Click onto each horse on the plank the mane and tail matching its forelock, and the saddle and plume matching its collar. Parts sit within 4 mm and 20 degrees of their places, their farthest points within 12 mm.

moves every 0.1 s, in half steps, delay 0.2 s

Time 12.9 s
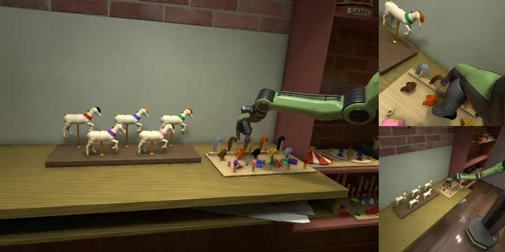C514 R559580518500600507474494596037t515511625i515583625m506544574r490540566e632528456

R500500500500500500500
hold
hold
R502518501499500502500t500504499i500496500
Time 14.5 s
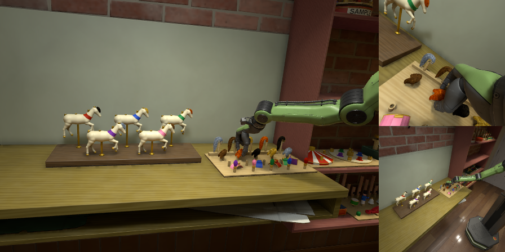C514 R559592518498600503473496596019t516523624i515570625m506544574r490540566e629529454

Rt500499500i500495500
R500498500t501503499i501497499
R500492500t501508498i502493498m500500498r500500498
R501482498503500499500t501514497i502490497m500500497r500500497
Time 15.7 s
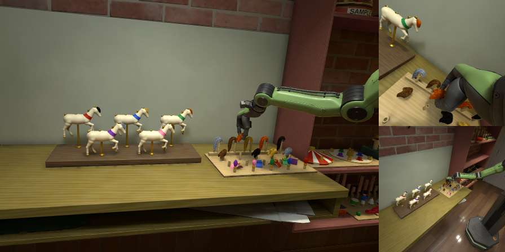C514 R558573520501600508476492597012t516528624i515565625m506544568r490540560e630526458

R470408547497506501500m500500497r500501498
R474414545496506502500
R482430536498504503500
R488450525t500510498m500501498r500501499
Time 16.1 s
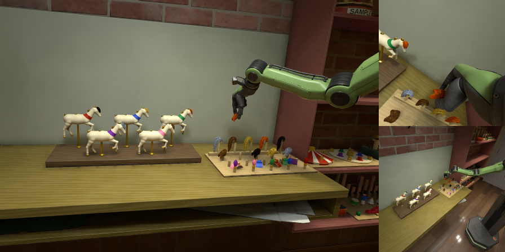C514 R552553529502600507481493598012t516528624i515565625m506544565r490542557e619516463

R495474513501500503500
hold
hold
hold
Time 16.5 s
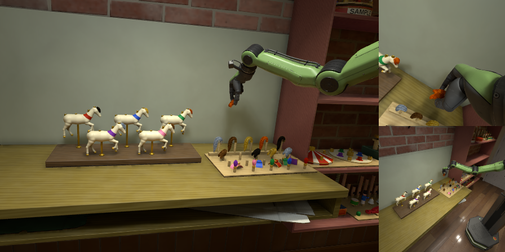C514 R549542535501600506483494598012t515528624i515564625m506545563r490543556e613508465

B504500501
B514500502
B529500504
B543500504
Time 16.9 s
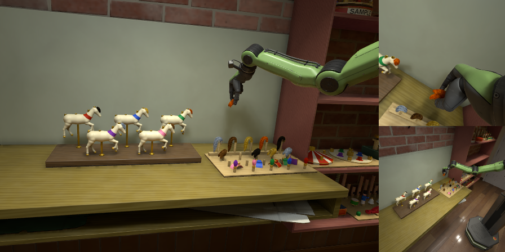C514 R548542535500600506483494598012t515527624i515564625m506545562r490543556e613509465

B553500505
B559500507
B560500508
B556500508
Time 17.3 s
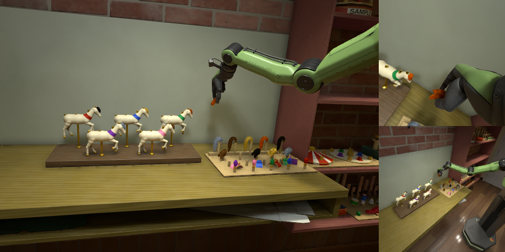C514 R527542537500600506481494598012t515527624i515564625m506545562r490543556e596509468

B548500507
B535500505
B520500503
hold
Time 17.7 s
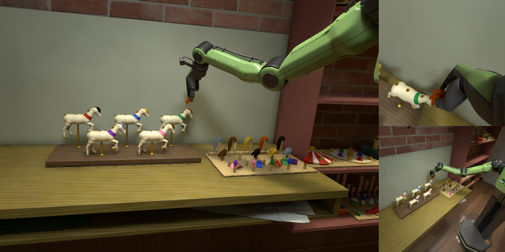C514 R501543539500600506479494598012t515527624i515564625m506545562r490543556e571509472

hold
hold
hold
hold
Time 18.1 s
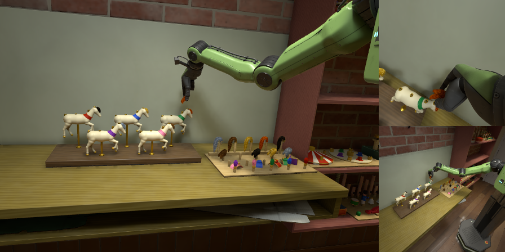C514 R499542540500600506479494597012t515527624i515564625m506545562r490543556e565509473

hold
hold
hold
R498510496499500502500
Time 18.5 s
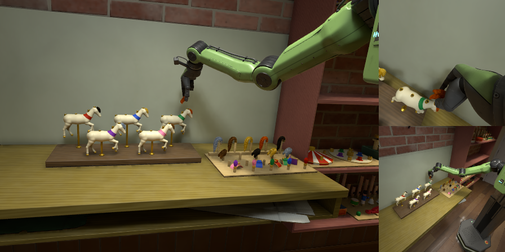C514 R498542540500600506479494597012t515527624i515564625m506545562r490543556e565509473

R492524495498500503500
R493528493
R496520495
R498510496501502503500
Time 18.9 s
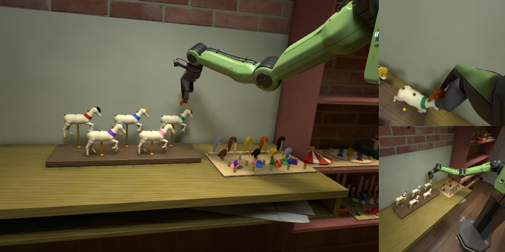C514 R497544539499600506479494598012t515527624i515564625m506545562r490543556e565509472

R498506499
R498504499500500500500
hold
R498500499500500500500
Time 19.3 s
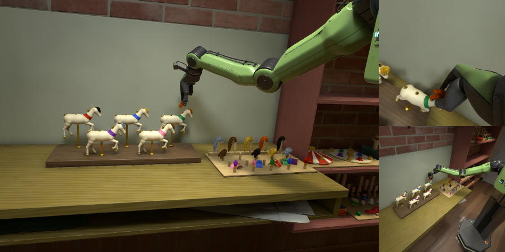C514 R496548538497600505479494598012t515527624i515564625m506545562r490543556e565510471

Rt502511497
hold
hold
R498516499499500502500
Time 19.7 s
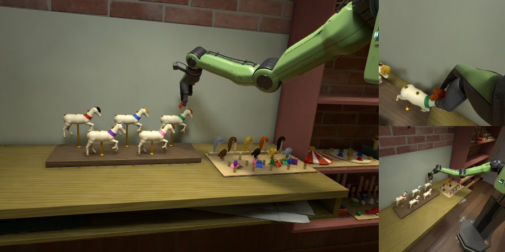C514 R496548538497600505479494598012t516528624i515564625m506545562r490543556e565510471

R497532501
R497532501
R497520501
R500514500500500500500
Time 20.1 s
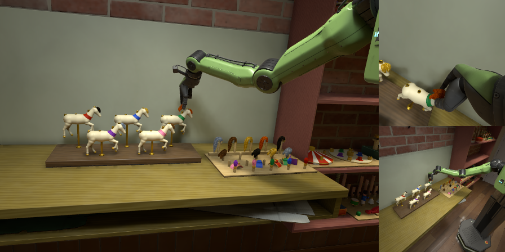C514 R496551538497600505479495598013t516527624i515565625m506545562r490543556e565511471

R501512498
R501512498500498500500
R498512499t500512497
R498508499
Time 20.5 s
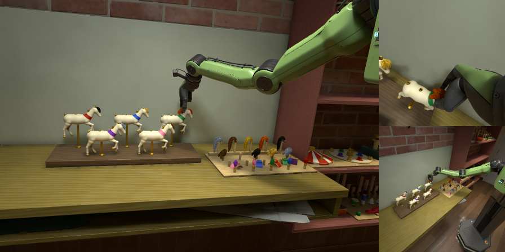C514 R496555538496600504479495598014t516527624i515566625m506545562r490543556e565511470

hold
hold
hold
Rt500506499i501493499
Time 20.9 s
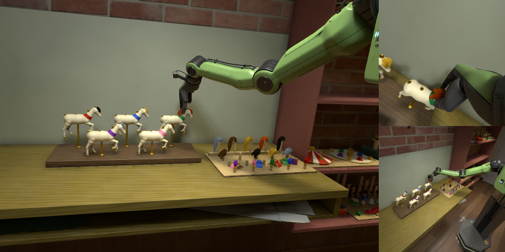C514 R496556538496600504478495597014t516527624i515566625m506545562r490543556e564512470

Rt501500500i500500501
Rt500499500i500501500
Rt500497500i500502500
Rt500496500i500503499
Rt500494500i500507499m500499503r500499502
Rm500499507r500498506
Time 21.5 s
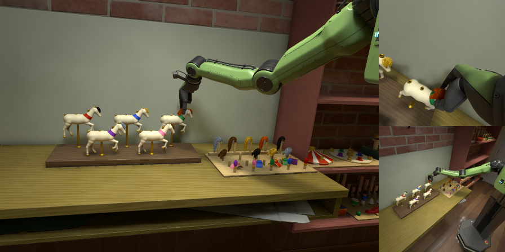C514 R496556538496600504478495597018t516524624i515568626m506545562r490543556e564512470

Ri500504500m500498507r500497507
Rt499499500m500499507r500498506
Rm500500505r500500504
R502492501m500501504r500500503
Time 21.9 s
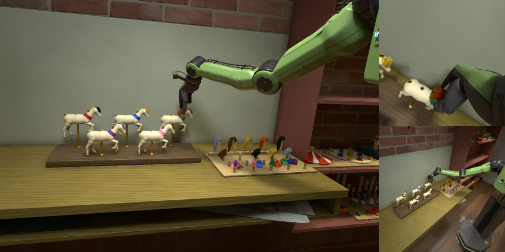C514 R496556538496600504478495597025t516519624i515575625m506543569r490540562e564512470

R503478499
R503474499503502499500
hold
R501496498500500500500
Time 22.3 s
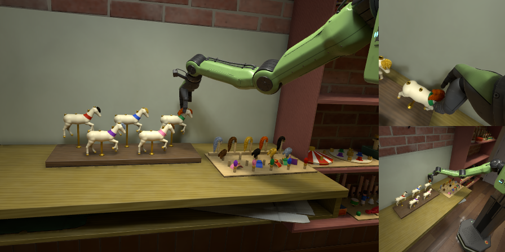C514 R496555538497600504478495597026t515519624i515575625m506544574r490540565e565512470

R500500500
hold
Rt500505500i500495500
hold
Ri500495500
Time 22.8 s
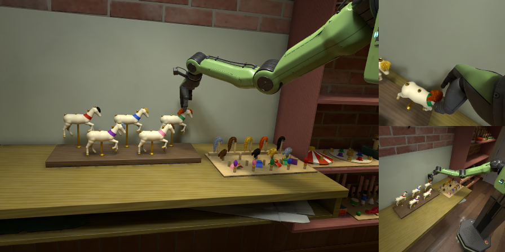C514 R496553539497600505479494598026t515519624i515575625m506544574r490540566e565511471

Rt500503500i500495500
Rt500503500i500495500
Rt500503500i500495500
Rt500504500i500495500
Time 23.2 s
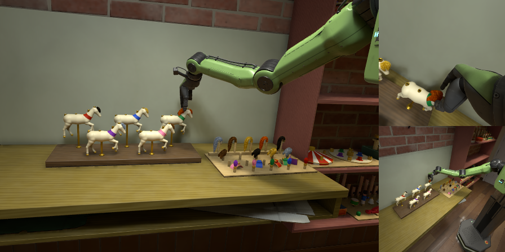C514 R496553538497600505479494598018t515524624i515569625m506544574r490540566e565511471

Ri500495500
Rt500504500i500495500
Rt500501500i500499500
Rt500505499i501494498m500500499
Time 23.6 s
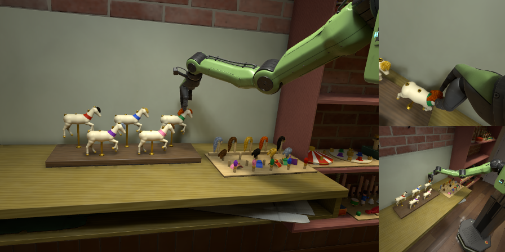C514 R496553538497600505479494598011t515528624i515564626m506544574r490540566e565511471

Rt500507498i501493497m500500498r500501498
R500508500t500508498i501492498m500500497r500500497
R500520504m500500497
R500532504m500500497r500500498
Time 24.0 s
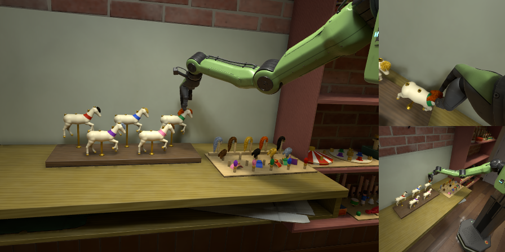C514 R496553538497600505479494598009t515529624i515561625m506544573r490540565e565511471

R500544507497498501500t502508498r500501498
R502548508t502508499i501495499
Rt502509499i501494499
hold
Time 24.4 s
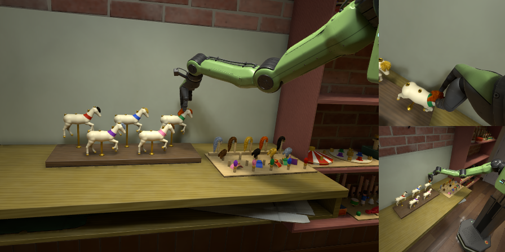C514 R496554539495600505478494597010t514527624i516560625m507544570r490541562e564511470

R503546507
hold
R503534502498500496500
R502512497499502494500
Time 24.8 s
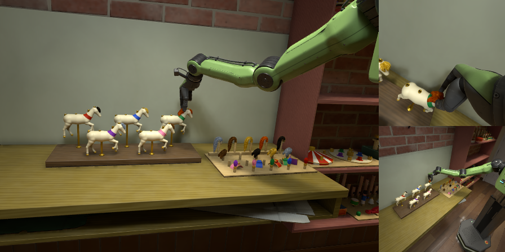C514 R496554539494600505478494597011t514526624i516559625m507544569r490541561e563510470

R503502495
R502502497
hold
hold
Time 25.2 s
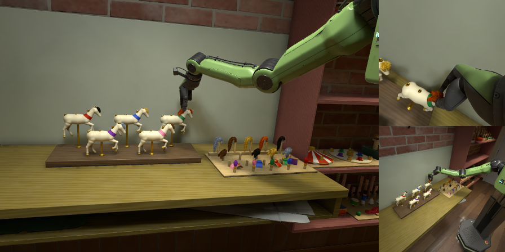C514 R496553539496600505479495598009t514528624i516560626m507544569r490541561e564511470

Rt500506498i501492497
Rt500503499i500496498
Rt500499500i500499500
Rt500499500i500502500
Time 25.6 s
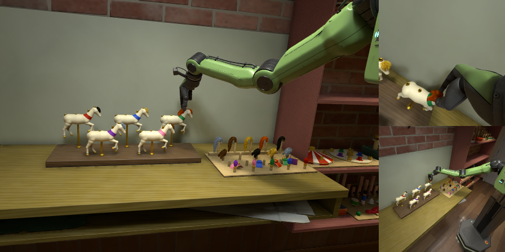C514 R496553538497600505479495598009t515529624i516561626m507544569r490541561e565511470

Rt500497500i500503500
Rt501496500i500504500
Rt501492500i500510500m500500501r500500501
Rt500492500i499514500m500500502r500499503
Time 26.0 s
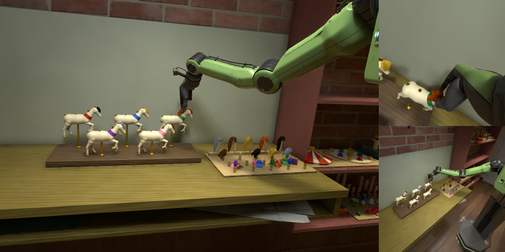C514 R496553538497600505479495598012t514527624i516563625m507544569r490541561e565511470

Rt500495500i499511500m500499503r500499504
Ri500503500m500500503
Rm500500503r500500502
R500488500i500498500
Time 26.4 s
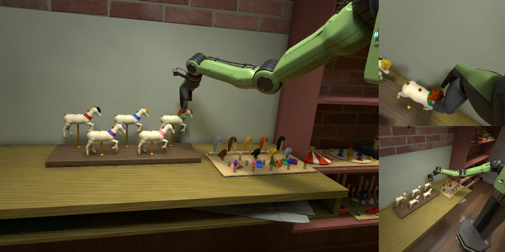C514 R496554538497600505479495598026t515519624i515576626m507544571r490540564e565512470

R500470500
R491456487503498499500
R480456464502494501500
R468470439502488504500
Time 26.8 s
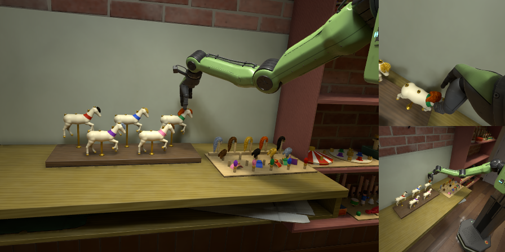C514 R496550538497600505479494598026t515519624i515575626m507544574r490540566e565511471

R458486421502484508500
R453498413502482511500
R452500415501482513500
R459500426501484513500
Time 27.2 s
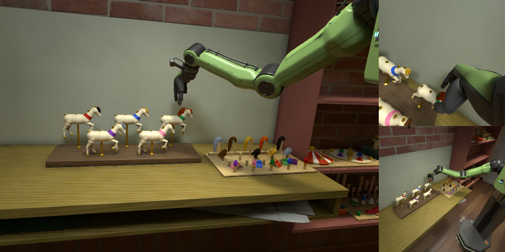C514 R489544525492599507470491595026t515519624i515575626m507544574r490540566e565515468

R469500445500488512500
R479500465
R489502484498496503500
R495500497
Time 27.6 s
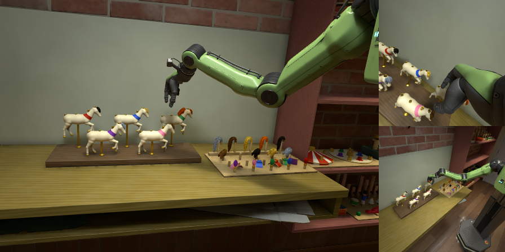C514 R481544512483598506462488592026t515519624i515575626m507544574r490540566e566521463

R498500499500500500500
hold
R500500500 B496500497
B486500486
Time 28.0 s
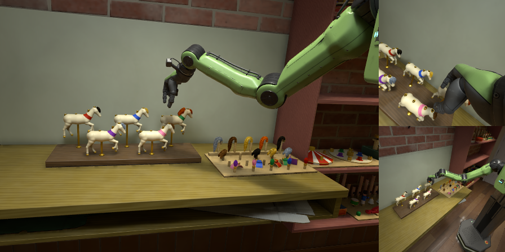C514 R480544510483598505461488591026t515519624i515575626m507544574r490540566e566522462

B472501471
B458502456
R513492501 B447503446
R512494499 B440503440
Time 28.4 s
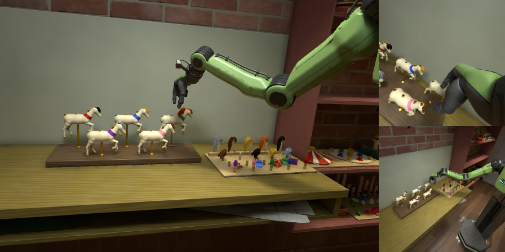C514 R495545516484598506466488593026t515519624i515575626m507544574r490540566e575522462

B438504438
B440503440
B446503446
B455502456
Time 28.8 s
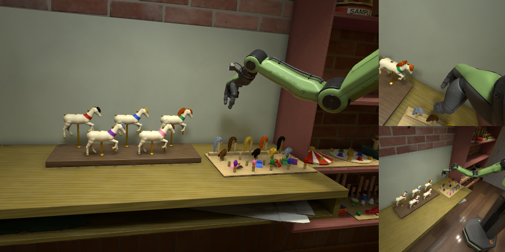C514 R549544528485598509483488598026t515519624i515575626m507544574r490540566e615522461

B468501468
R492502500 B483501485
R487504501
hold
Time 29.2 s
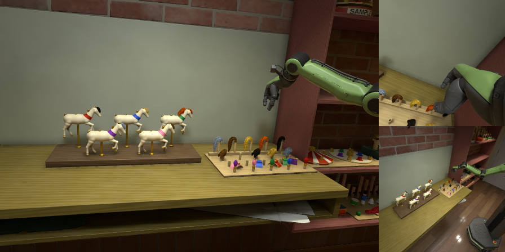C514 R586544529485598511495488599026t515519624i515575626m507544574r490540566e647522455

hold
hold
hold
hold
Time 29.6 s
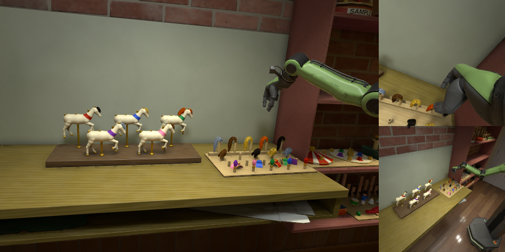C514 R583545530486598511494488599026t515519624i515575626m507544574r490540566e648522455

hold
R498504502
R504518509499498496500
R513538517496494489500
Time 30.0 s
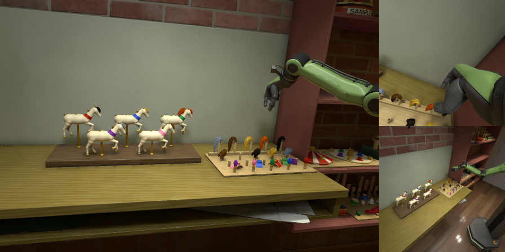C514 R584544530486598511495488599026t515519624i515575626m507544574r490540566e648522455

R516562528495492485500
R519580535496490483500
R522586540495488485500
R523582536499488487500
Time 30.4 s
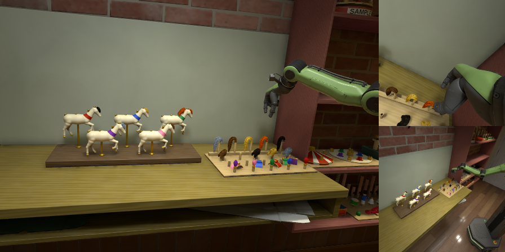C514 R587554534493599508489491599026t515519624i515575626m507544574r490540566e647521455

R519562527500490492500
R515540518501494496500
R508518510
R505508503502498500500
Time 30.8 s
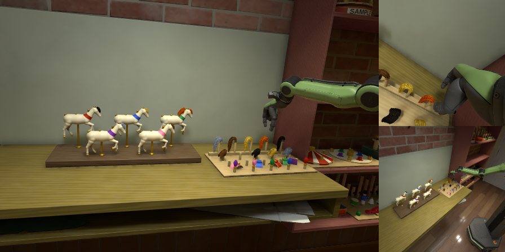C514 R591569541501600506481495598026t515519624i515575626m507544574r490540566e643518456

R502502502
R502502500
hold
hold
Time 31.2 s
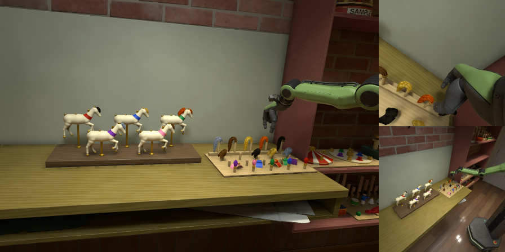C514 R592571542501600507480493598026t515519624i515575626m507544574r490540566e643517457

hold
R502518500500496498500t500505500i500494500
R502538502500494498500
R502550502500496500500i500494500
R502548502498498502500t500504500i500494500
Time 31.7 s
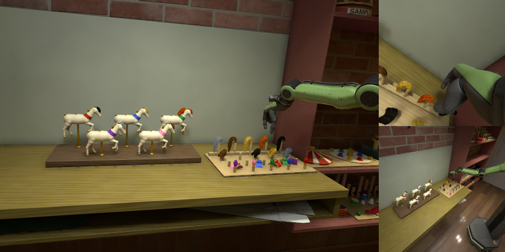C514 R593572542502600507479493598024t515520624i515574626m507544574r490540566e643517457

R500536500498498502500t500504500i500494500
R500522498500498502500t500504500i500494500
R500510498t500504500i501493500
Rt500504500i501494500
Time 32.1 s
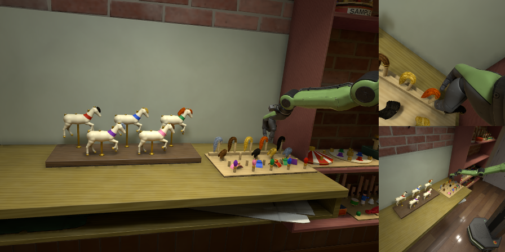C514 R593582542501600506477495597015t515525624i515566626m507544574r490540566e639514457

Rt500505500i501493500
Rt500505500i501494500
R500500500t500505500i501493500
Rt500505500i500498499
